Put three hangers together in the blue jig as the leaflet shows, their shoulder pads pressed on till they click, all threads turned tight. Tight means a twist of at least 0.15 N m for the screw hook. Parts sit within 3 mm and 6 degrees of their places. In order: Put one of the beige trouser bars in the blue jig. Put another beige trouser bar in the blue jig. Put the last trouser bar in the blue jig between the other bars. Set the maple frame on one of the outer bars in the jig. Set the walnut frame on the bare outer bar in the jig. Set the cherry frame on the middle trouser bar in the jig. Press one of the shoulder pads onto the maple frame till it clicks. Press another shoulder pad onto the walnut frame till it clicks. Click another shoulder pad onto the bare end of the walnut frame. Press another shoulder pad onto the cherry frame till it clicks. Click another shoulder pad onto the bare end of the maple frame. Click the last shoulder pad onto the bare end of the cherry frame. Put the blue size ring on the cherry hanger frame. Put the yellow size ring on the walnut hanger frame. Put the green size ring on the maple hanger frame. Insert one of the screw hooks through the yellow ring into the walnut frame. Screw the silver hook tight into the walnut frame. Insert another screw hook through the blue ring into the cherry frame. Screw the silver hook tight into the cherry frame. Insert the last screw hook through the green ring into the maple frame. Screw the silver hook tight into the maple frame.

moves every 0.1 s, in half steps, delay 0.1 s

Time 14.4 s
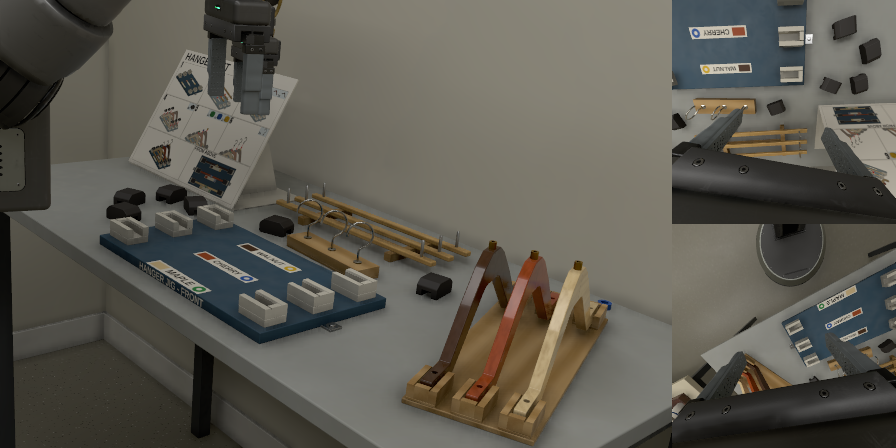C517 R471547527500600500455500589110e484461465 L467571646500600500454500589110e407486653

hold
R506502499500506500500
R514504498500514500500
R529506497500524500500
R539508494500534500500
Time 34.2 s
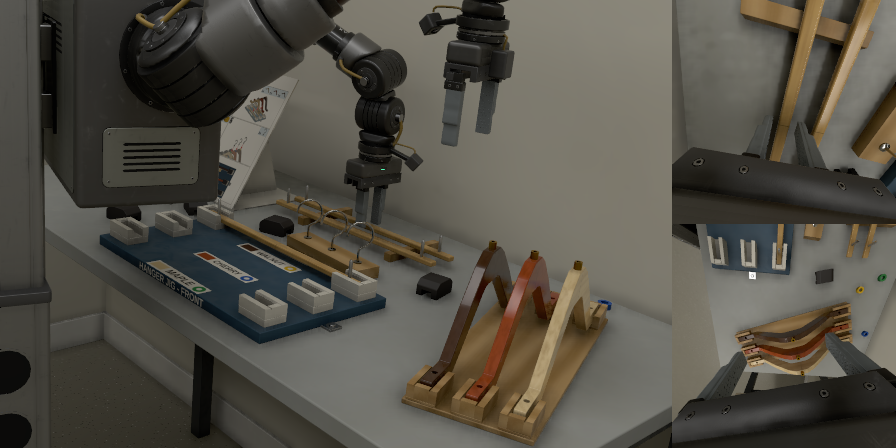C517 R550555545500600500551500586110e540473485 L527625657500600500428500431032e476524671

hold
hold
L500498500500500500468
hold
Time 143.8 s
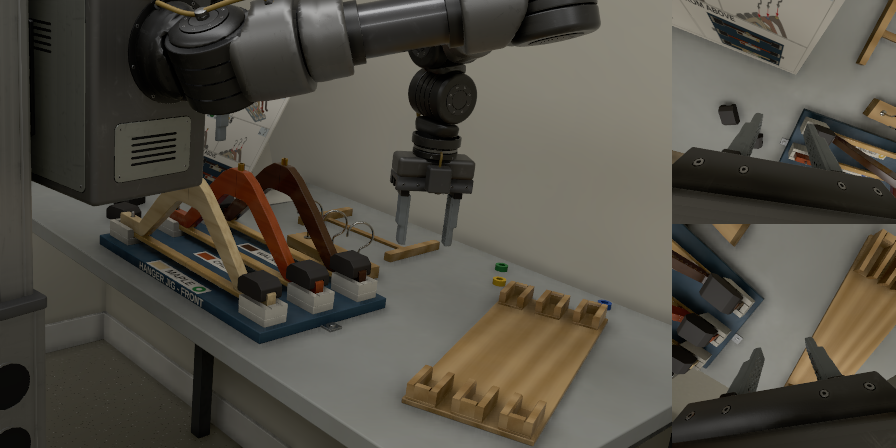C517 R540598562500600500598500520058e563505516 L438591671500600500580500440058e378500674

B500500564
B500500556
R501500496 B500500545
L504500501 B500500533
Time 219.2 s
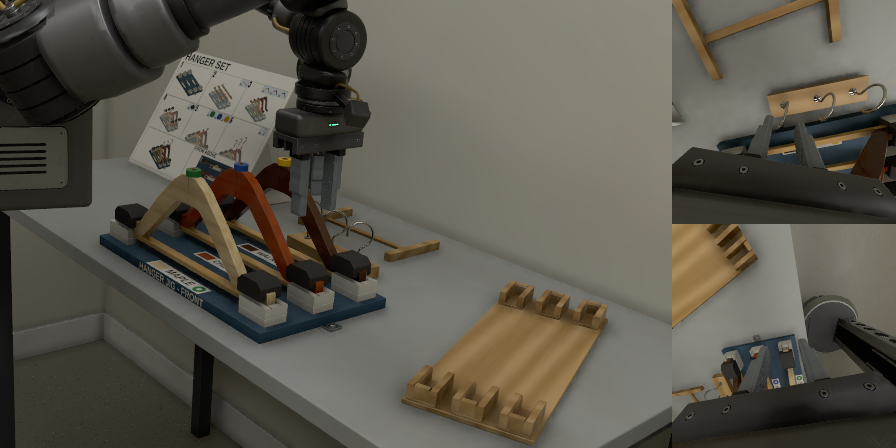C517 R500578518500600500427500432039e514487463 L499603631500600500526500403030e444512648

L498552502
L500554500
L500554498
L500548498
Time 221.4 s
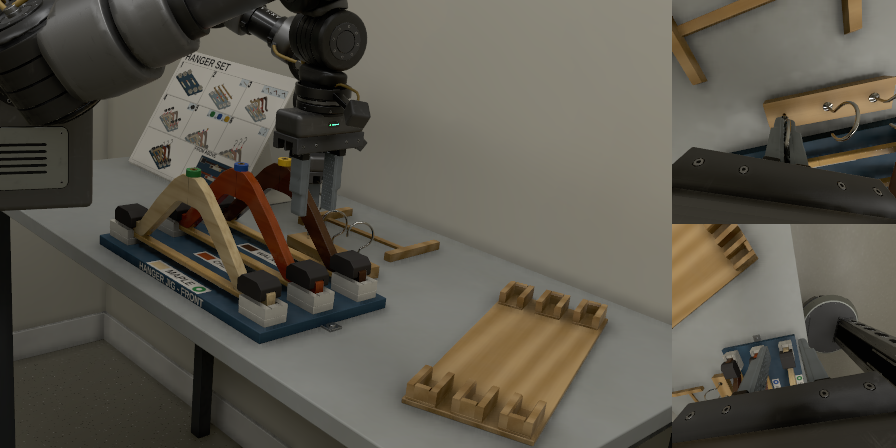C517 R500578518500600500427500432039e514487463 L498615631500600500524500403003e446521648

L498394498500538500500e485416494
L495388493500540500500
L494388489500542502500
L489398478500542502500
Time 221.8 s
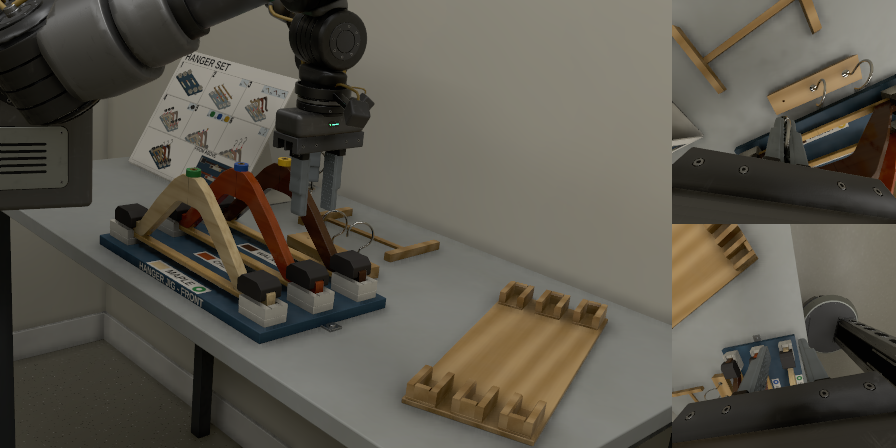C517 R500578518500600500427500432039e514487463 L498595630501600500499500400003e443507648

L485412469500540502500
L479422456500540500500
L472424445500542500500e479430476
L469426438500542500500e477424468
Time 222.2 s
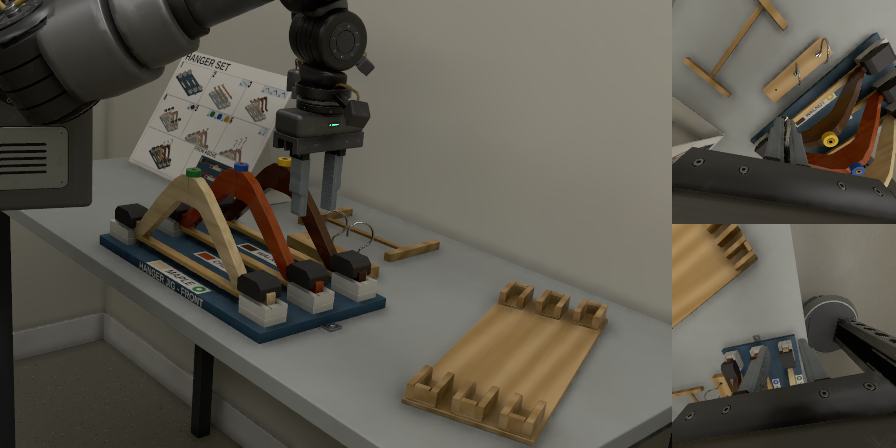C517 R500578518500600500427500432039e514487463 L495578624500600500473501404003e439494645

L468432436500542502500e479430466
L469444438500542502500
L472456445498542502500
L479480456498540502500
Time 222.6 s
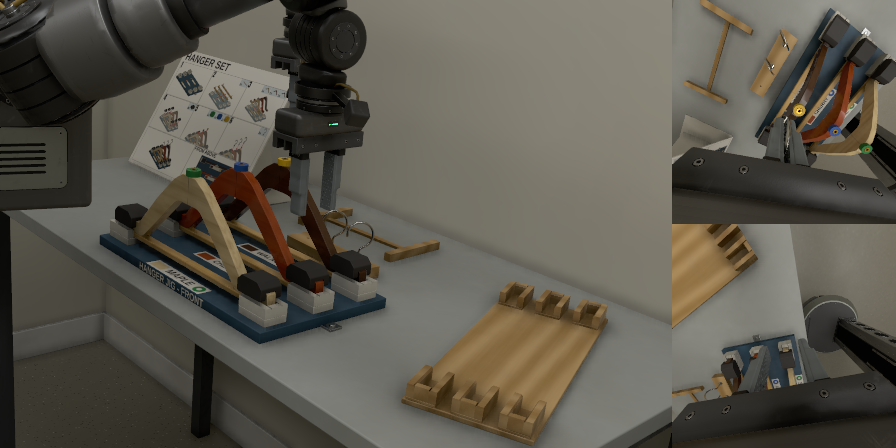C517 R500578518500600500427500432039e514487463 L489566612500600501447501415003e435481640

R500500502 L484504471498538500500
L491524482500532500500
L497530493500522500500
L498524498500514500500
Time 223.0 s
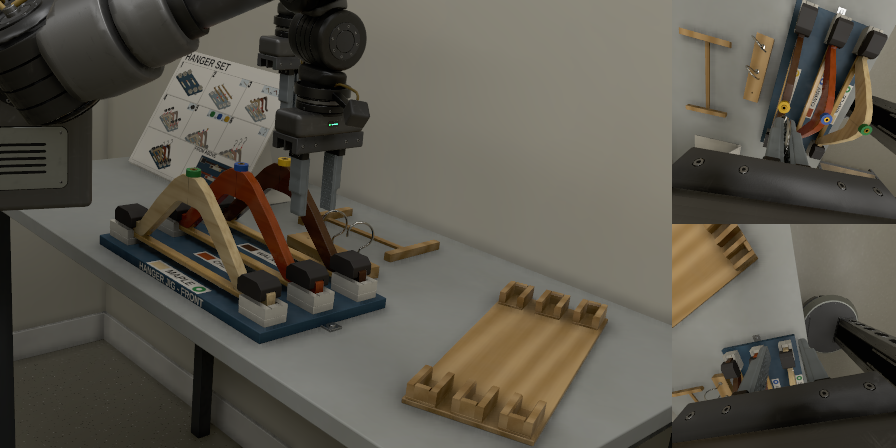C517 R500578518500600500427500432039e514487463 L486567606500600500429500430003e435479638

L500512500
hold
hold
L500508500
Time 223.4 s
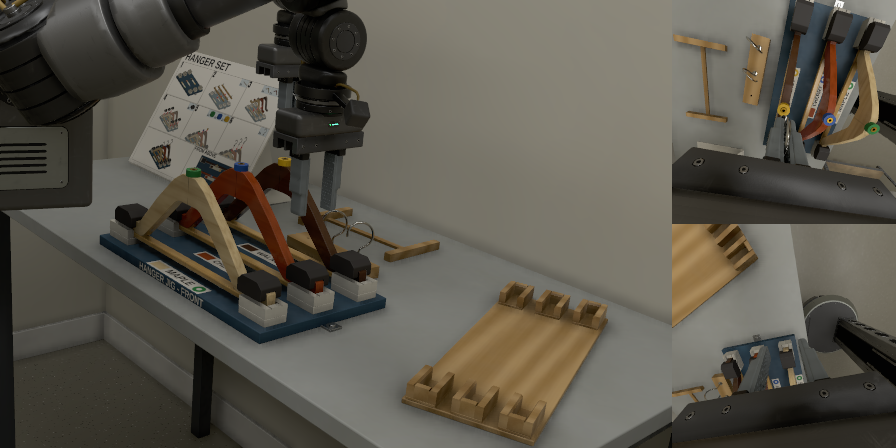C517 R500578519500600500427500432039e514487463 L486569606500600500426500433003e436480638

L500518502
L500526502
L499526504
L500520502
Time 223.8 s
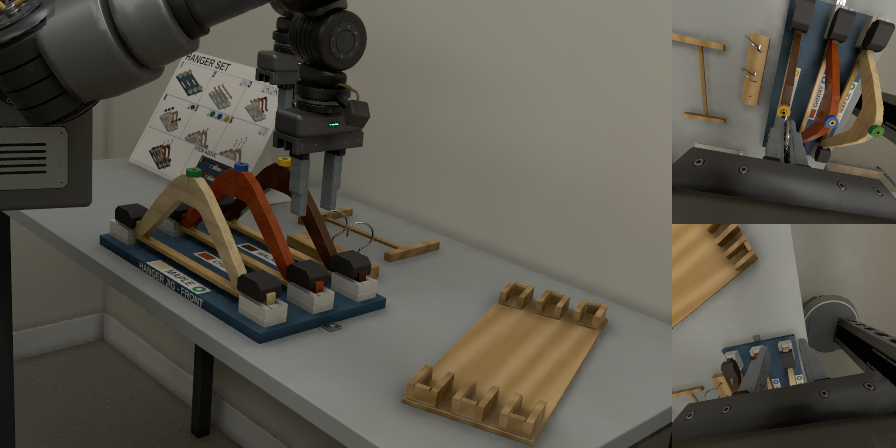C517 R500578518500600500427500432039e514487463 L486572606500600500426500433003e437482639

L498514502
L498508500
L500508500
L500508500
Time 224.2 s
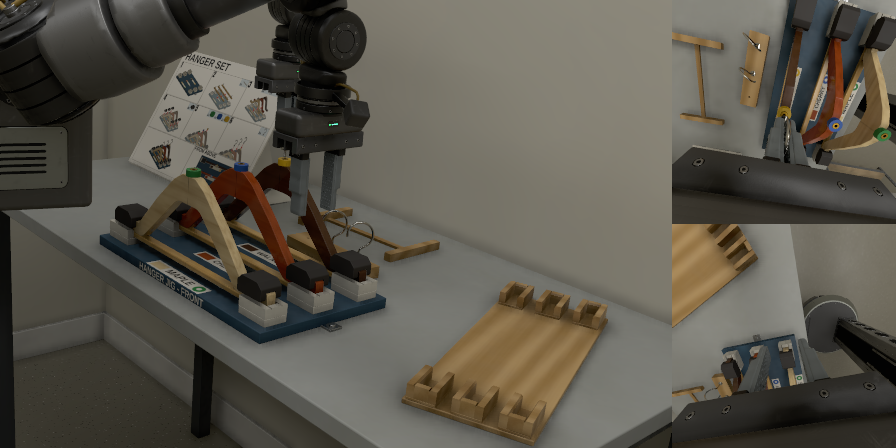C517 R500578518500600500427500432039e514487463 L486575607500600500426500433003e438484640

L500508500
hold
L500502500
hold
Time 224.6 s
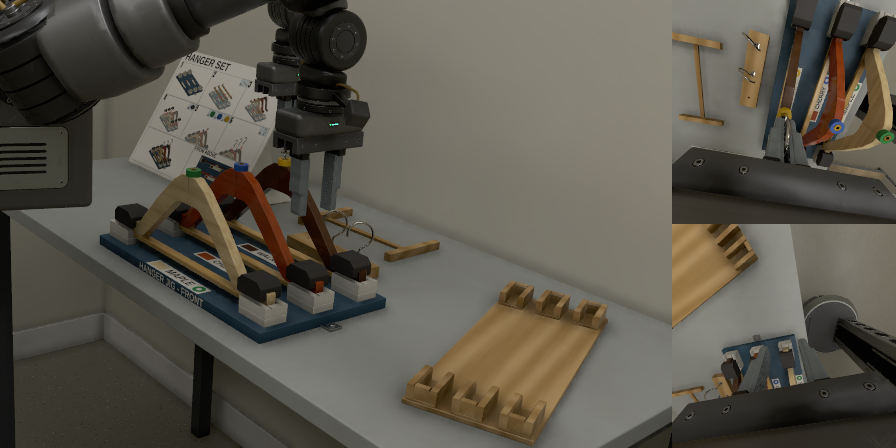C517 R500578518500600500427500432039e514487463 L486577607500600500426500433003e438485640

hold
L500502500
L500504500
L500506500
L498504500500508500500
L498502500500544500500
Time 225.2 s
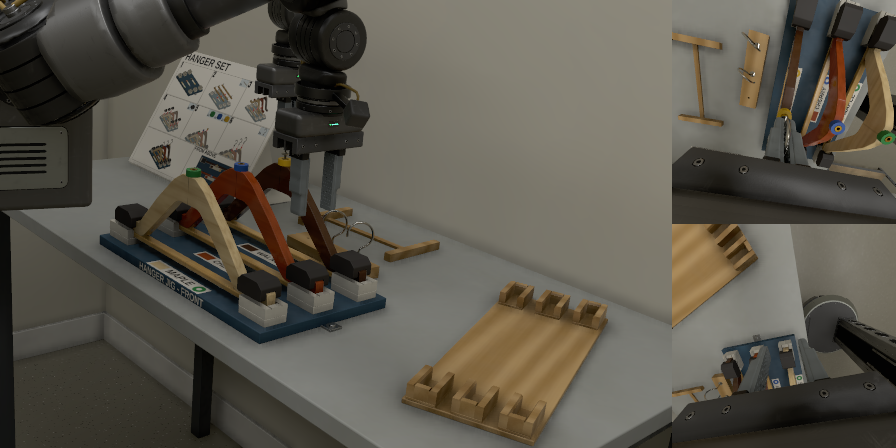C517 R500578518500600500427500432039e514487463 L486577607500600500426500433003e438486640

L500502500500584500500e498482488
L500502500500612500500
L500502500500620500500
L500502500500620500500
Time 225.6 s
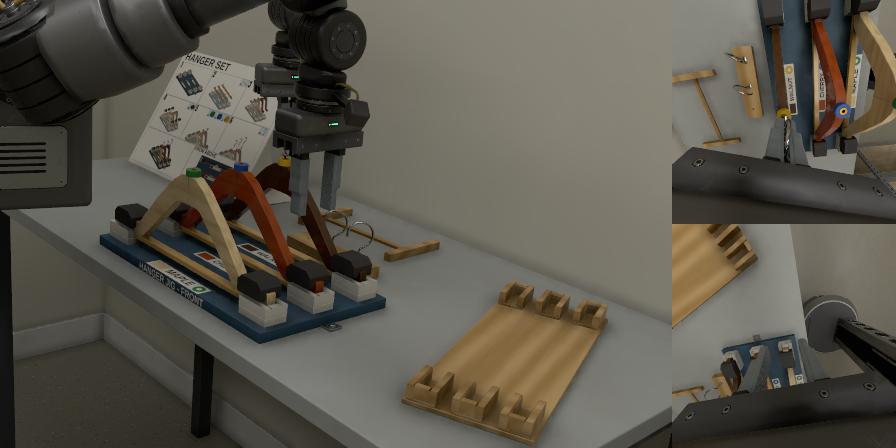C517 R500578518500600500427500432039e514487463 L486577607500600500404500472003e438483639

L500502500500620500500
L500502500500622500500
L500502500500614500500
L500502500500578500500
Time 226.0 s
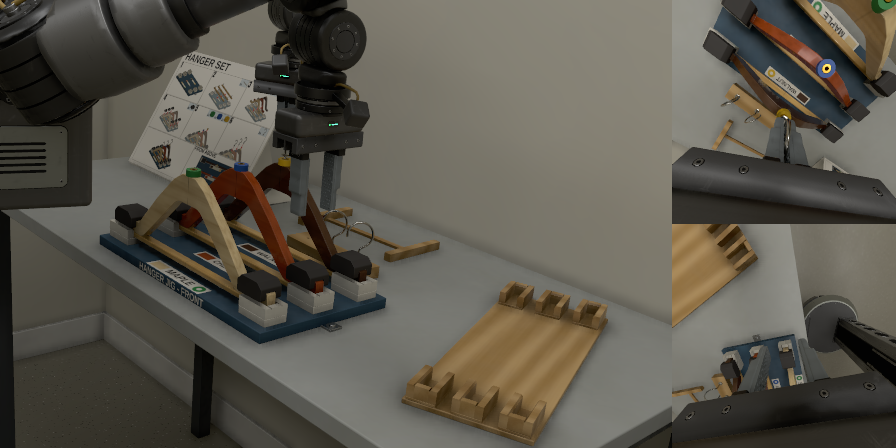C517 R500578518500600500427500432039e514487463 L486577607500600500417500556003e437479636

hold
L500500500500508500500
hold
hold
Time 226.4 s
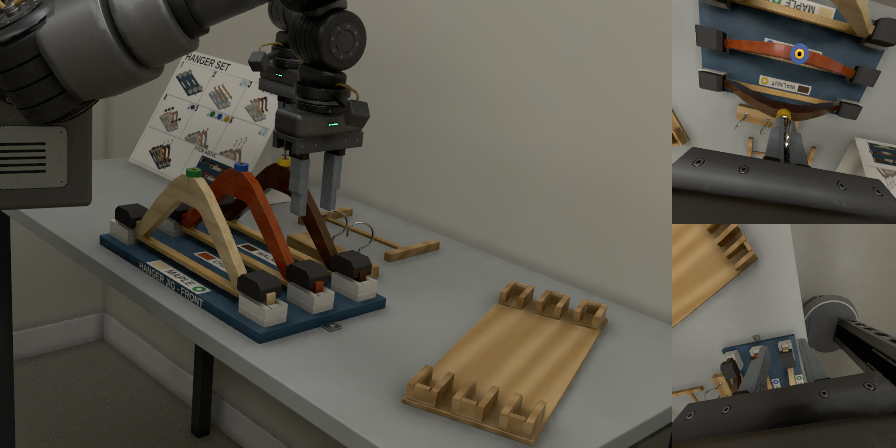C517 R500578518500600500427500432039e514487463 L486577607500600500434500575003e437479635

L500502500500500500540
L500502500500500500540
L500502500500500500540
L500500500500500500540
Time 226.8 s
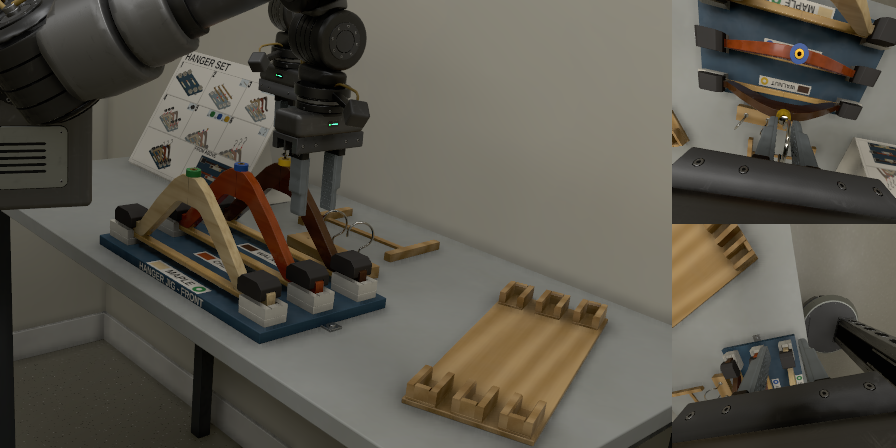C517 R500578518500600500427500432039e514487463 L486578607500600500434500575026e437479635

L500498500500500500527
hold
hold
hold
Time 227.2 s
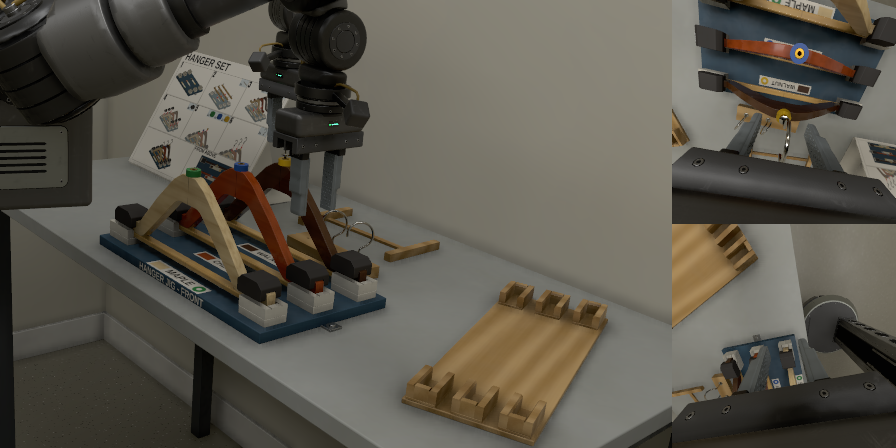C517 R500578518500600500427500432039e514487463 L486578607500600500434500575060e437479635

L500500500500474500500e500500498
L500500500500430500500
L500500500500392500500
L500500500500376500500
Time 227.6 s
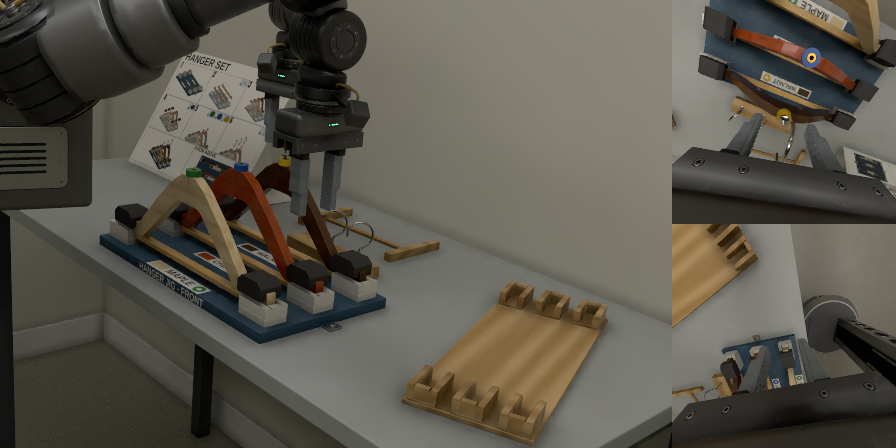C517 R500578518500600500427500432039e514487463 L486578607500600500416500555060e437479635

L500500500500374500500
L498500500500372500500e502516512
L500500500500374500500
L500500500502372500500
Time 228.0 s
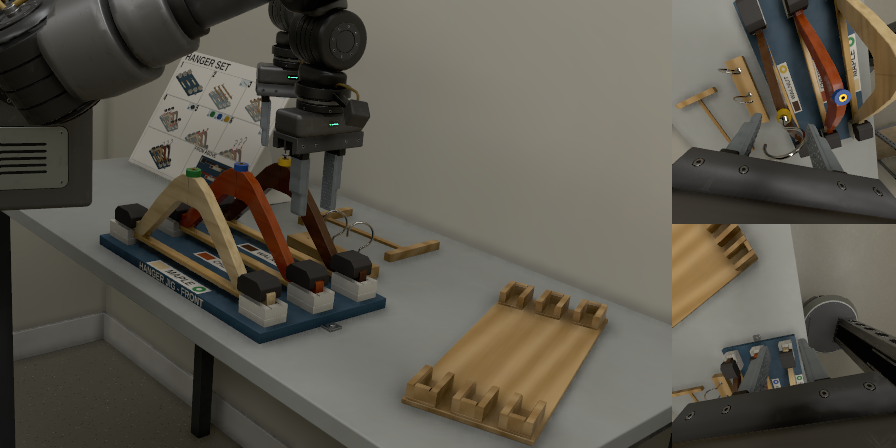C517 R500578519500600500427500432039e514487463 L486578607500600500403500475060e438483638

L500500500500374500500
L500500500500372498500
L498500500500372498500
L498500500502372500500e505514507
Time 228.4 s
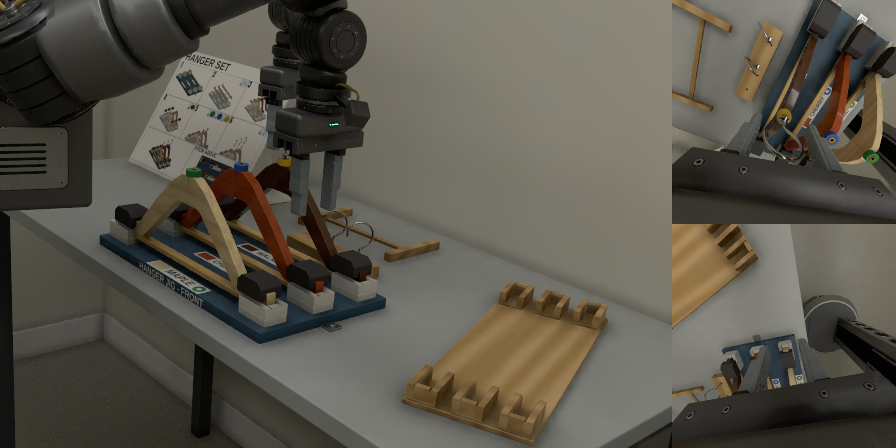C517 R500578519500600500427500432039e514487463 L486578607500600500463500407060e439488642

L498500500500374500500
L500500500500374500500e500498498
L500500498500374500500
L500500500500374500500e500500498
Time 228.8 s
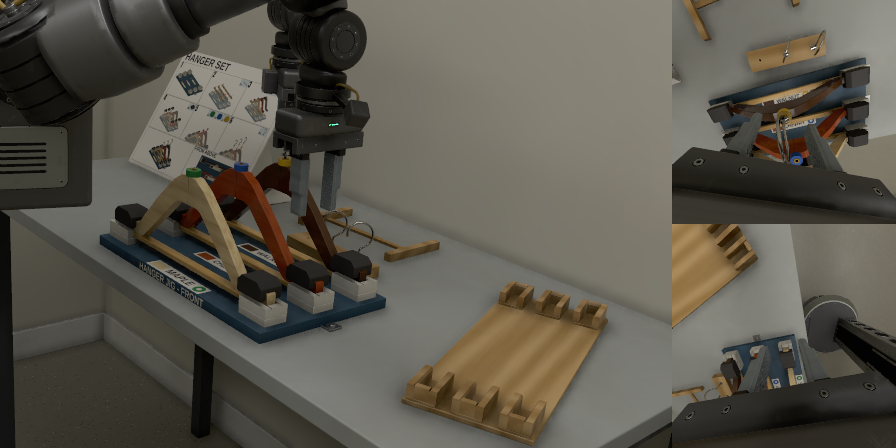C517 R500578518500600500427500432039e514487463 L486578607500600500534500406060e439490642

L500500500500374500500e498496498
L500500500500372500500
L500498500500374500500e502502500
L498500500500372500500e500498500
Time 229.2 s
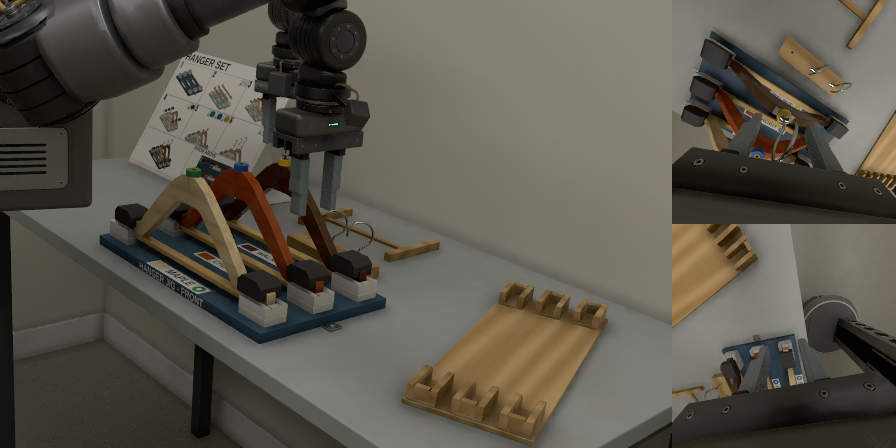C517 R500578518500600500427500432039e514487463 L486578607500600500592500462060e439489642

L500500500500372500500
L498500500500374500500e502504500
L500500500500374500500e498496498
L500500500500372500500
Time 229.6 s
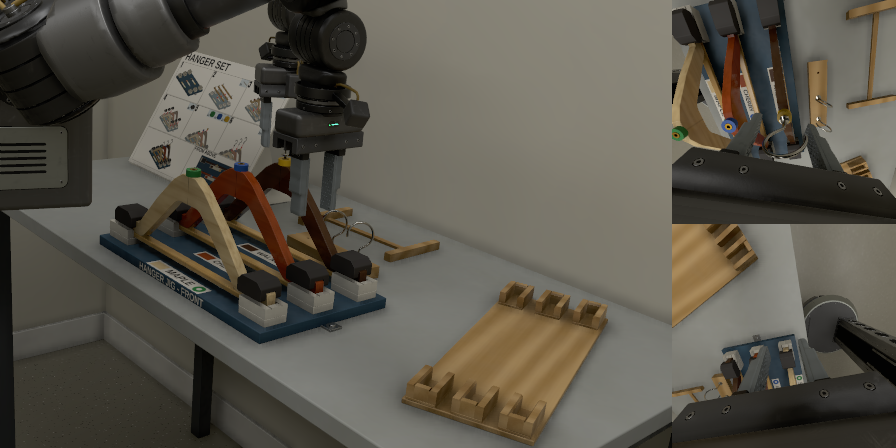C517 R500578518500600500427500432039e514487463 L486578607500600500586500551060e439489642

L500500500500372500500e500502500
L500498500500374500500e498496500
L500500502500372500500
L498500500500374500500e501506504
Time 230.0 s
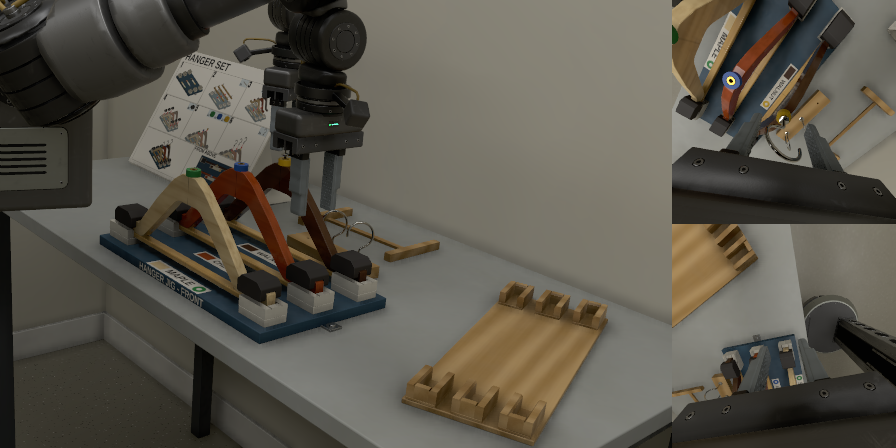C517 R500578519500600500427500432039e514487463 L486578607500600500529500596060e439489642

L498500500500398500500
L500500500500442500500
hold
hold
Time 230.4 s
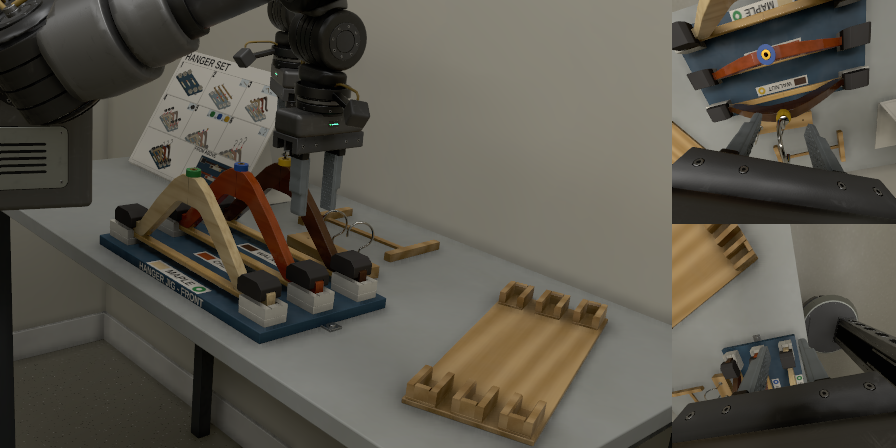C517 R500578518500600500427500432039e514487463 L486578607500600500473500596060e439491643

hold
L500498500500502500460
L500498500500500500460
L500500500500500500460
L500500500500500500460
L500500500500500500461
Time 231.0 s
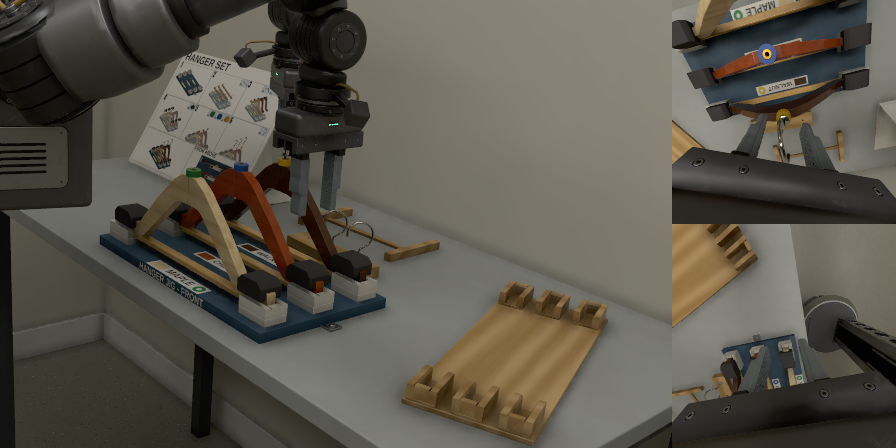C517 R500578518500600500427500432039e514487463 L486578607500600500473500596039e440491643

hold
hold
hold
L500500500500526500500
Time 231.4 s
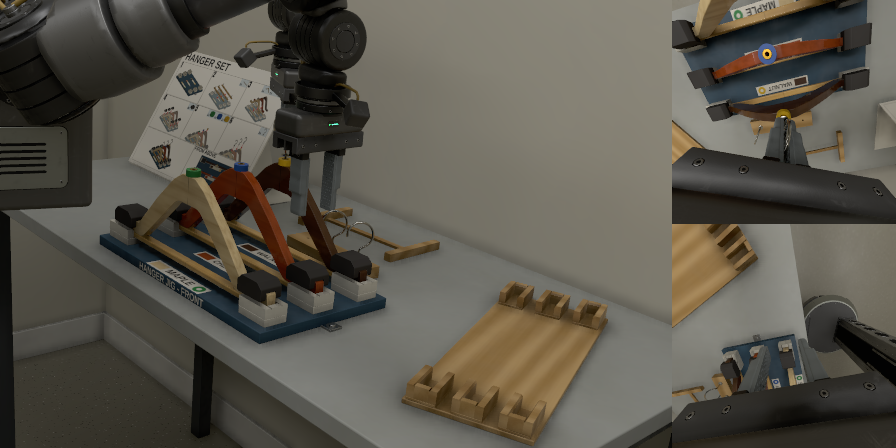C517 R500578518500600500427500432039e514487463 L486578607500600500473500596004e440491643

L500500500500570500500
L498500500500608500500e495482491
L498500500500624500500
L498500500500626500500
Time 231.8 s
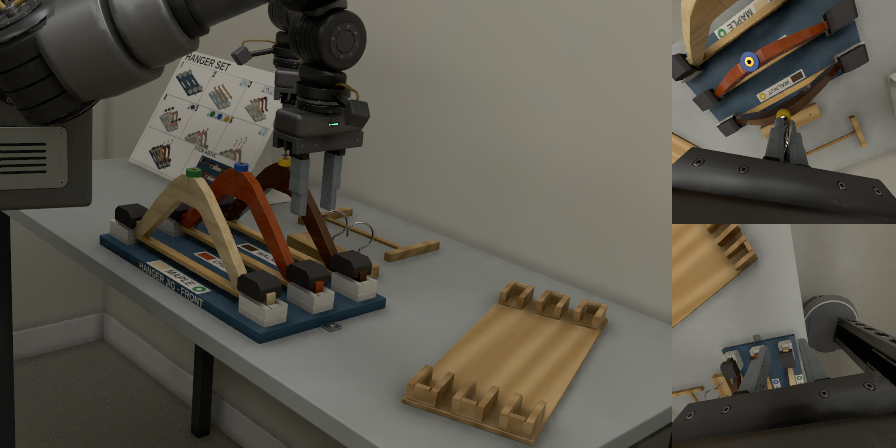C517 R500578519500600500427500432039e514487463 L486578607500600500510500599003e439490642

L500500500500626500500e496478487
L500500500500628500500
L500500500500628500500
L500500500500626500500e496480485
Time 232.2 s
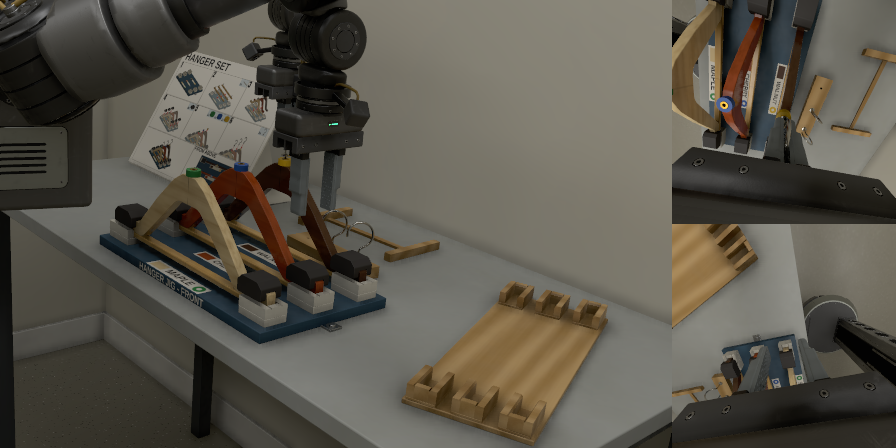C517 R500578519500600500427500432039e514487463 L486578607500600500580500560003e438485640

L500500500500628500500
L500500500500628500500
L500500500500628500500e497478481
L500500500500626500500
